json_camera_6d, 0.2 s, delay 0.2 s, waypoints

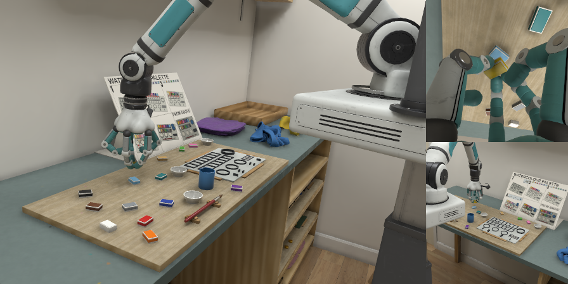R -214 54 975, -9 96 27, 41 28 -87, 16, tips 0 -20 146, 26 -8 108, 8 12 147, -9 11 147, -26 -8 109. Base. Camera 406, 9 -96 -27
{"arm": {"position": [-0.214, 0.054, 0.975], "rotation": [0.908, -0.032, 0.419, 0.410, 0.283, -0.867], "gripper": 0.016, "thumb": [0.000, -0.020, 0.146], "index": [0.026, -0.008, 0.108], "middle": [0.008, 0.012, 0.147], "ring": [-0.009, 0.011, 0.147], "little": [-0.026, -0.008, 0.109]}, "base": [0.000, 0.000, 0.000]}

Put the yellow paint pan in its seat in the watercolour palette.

{"arm": {"position": [-0.129, 0.037, 1.065], "rotation": [0.990, 0.109, -0.087, -0.113, 0.262, -0.958], "gripper": 0.002, "thumb": [0.000, -0.010, 0.141], "index": [0.025, -0.008, 0.108], "middle": [0.004, 0.004, 0.142], "ring": [-0.006, 0.003, 0.142], "little": [-0.026, -0.008, 0.108]}, "base": [0.000, 0.000, 0.000]}
